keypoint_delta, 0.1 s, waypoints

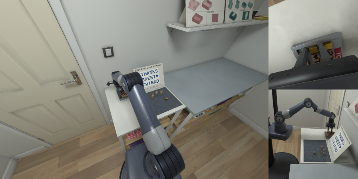R -149 666 614, 0 100 1, -38 -1 92, 33. Base. Camera 702, 0 70 71, 100 0 0

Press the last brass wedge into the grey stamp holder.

R507471499502500495498500504 B500500500
